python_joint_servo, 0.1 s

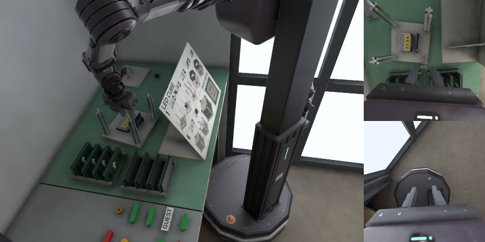R joints -2 15 -128 26 11 -15 -145, -40 -259 591, 0 0 -100, -100 0 0, 40. L joints 55 110 -101 116 -39 2 32, 229 460 1005, 10 -16 -98, -86 -51 0, 32. Torso joints 940. Base. Camera -521 695 1724, 59 -37 -72, -59 -80 -8
right.servo_j([-0.037, 0.260, -2.239, 0.450, 0.193, -0.262, -2.537])
right.gripper.move(0.040)
left.servo_j([0.959, 1.923, -1.761, 2.028, -0.680, 0.035, 0.562])
left.gripper.move(0.032)
torso.move(0.940)
base.move(0.000, 0.000, 0.000)

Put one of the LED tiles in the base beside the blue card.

right.servo_j([-0.037, 0.259, -2.238, 0.449, 0.192, -0.262, -2.537])
left.servo_j([0.941, 1.994, -1.771, 2.040, -0.675, 0.037, 0.545])
